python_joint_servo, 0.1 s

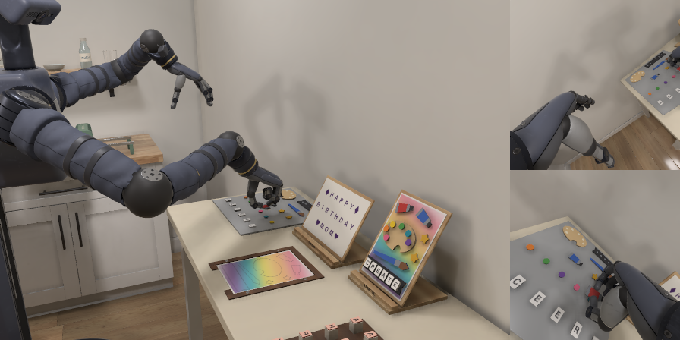R joints 59 40 -65 94 43 -66 41, 622 -171 30, 0 0 -100, 98 18 0, 4, tips 18 32 107, 18 59 108, 6 44 64, -10 41 57, -22 41 52. L joints 98 49 -71 120 72 -96 67, 498 168 280, 0 0 -100, -100 0 0, 96, tips 15 12 123, 21 -106 124, 4 -106 125, -13 -107 122, -28 -104 102. Torso joints 634. Camera 254 -1282 495, 28 91 -29, 95 -30 -4
right.servo_j([1.024, 0.696, -1.129, 1.644, 0.755, -1.155, 0.723])
right.gripper.move(0.004)
right.move_thumb(0.018, 0.032, 0.107)
right.move_index(0.018, 0.059, 0.108)
right.move_middle(0.006, 0.044, 0.064)
right.move_ring(-0.010, 0.041, 0.057)
right.move_little(-0.022, 0.041, 0.052)
left.servo_j([1.704, 0.849, -1.240, 2.092, 1.251, -1.676, 1.171])
left.gripper.move(0.096)
left.move_thumb(0.015, 0.012, 0.123)
left.move_index(0.021, -0.106, 0.124)
left.move_middle(0.004, -0.106, 0.125)
left.move_ring(-0.013, -0.107, 0.122)
left.move_little(-0.028, -0.104, 0.102)
torso.move(0.634)

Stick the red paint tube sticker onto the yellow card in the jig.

right.servo_j([1.003, 0.830, -1.113, 1.676, 0.855, -1.072, 0.603])
right.gripper.move(0.000)
right.move_thumb(0.018, 0.039, 0.104)
right.move_index(0.020, 0.053, 0.104)
right.move_middle(0.006, 0.045, 0.063)
right.move_ring(-0.011, 0.042, 0.056)
right.move_little(-0.021, 0.041, 0.052)
